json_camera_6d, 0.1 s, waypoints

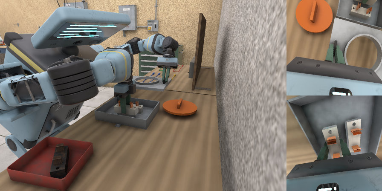R -77 58 767, 1 93 36, 35 -34 87, 35. L 120 -88 951, -16 98 -13, -94 -11 33, 7. Base. Camera 371, 0 -93 -36
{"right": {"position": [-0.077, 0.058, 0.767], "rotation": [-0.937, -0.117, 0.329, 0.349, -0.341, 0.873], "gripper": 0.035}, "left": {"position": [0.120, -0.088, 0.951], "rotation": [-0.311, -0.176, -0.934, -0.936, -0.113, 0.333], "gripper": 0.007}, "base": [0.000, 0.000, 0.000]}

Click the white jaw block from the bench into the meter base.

{"right": {"position": [-0.077, 0.075, 0.772], "rotation": [-0.936, -0.118, 0.333, 0.353, -0.341, 0.871], "gripper": 0.000}, "left": {"position": [0.120, -0.089, 0.950], "rotation": [-0.318, -0.175, -0.932, -0.934, -0.112, 0.340], "gripper": 0.000}, "base": [0.000, 0.000, 0.000]}
